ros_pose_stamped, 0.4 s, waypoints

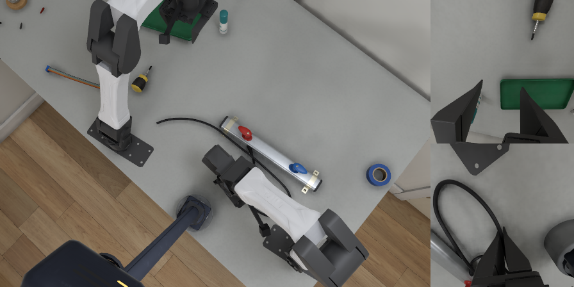R 103 -101 20, 1 -2 -100, -94 35 -1, 5. L 399 293 108, -1 0 -100, 0 100 0, 75. Camera 6 -72 1026, 18 13 -97, 53 -85 -1
right_pose: {position: {x: 0.1035, y: -0.1009, z: 0.0202}, orientation: {x: 0.571, y: -0.821, z: 0.008, w: 0.002}}
right_gripper: {position: 0.0048}
left_pose: {position: {x: 0.3989, y: 0.2934, z: 0.1082}, orientation: {x: 0.001, y: -1.000, z: 0.001, w: 0.005}}
left_gripper: {position: 0.0750}

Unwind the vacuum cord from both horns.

right_pose: {position: {x: 0.1024, y: -0.1029, z: 0.0188}, orientation: {x: 0.565, y: -0.825, z: 0.010, w: 0.004}}
right_gripper: {position: 0.0349}
left_pose: {position: {x: 0.3989, y: 0.2933, z: 0.1082}, orientation: {x: 0.001, y: -1.000, z: 0.001, w: 0.005}}
